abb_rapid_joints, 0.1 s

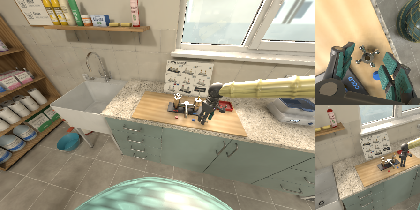R joints 124 46 44 116 -76 -63 15, 662 -234 55, -1 -1 -100, -67 74 0, 62. Torso joints 656. Base. Camera 133 13 612, 74 12 -66, 16 -99 0
MoveAbsJ [124.5,45.6,43.8,115.9,-75.6,-63.4,15.2], vmax, fine, tool0;
g_MoveTo 62.4;
Set_torso [655.8];
Set_base [0.0,0.0,0.0];

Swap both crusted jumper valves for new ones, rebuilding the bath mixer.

MoveAbsJ [123.6,45.2,43.1,115.9,-76.5,-62.0,15.6], vmax, fine, tool0;
Set_base [0.1,0.0,0.0];
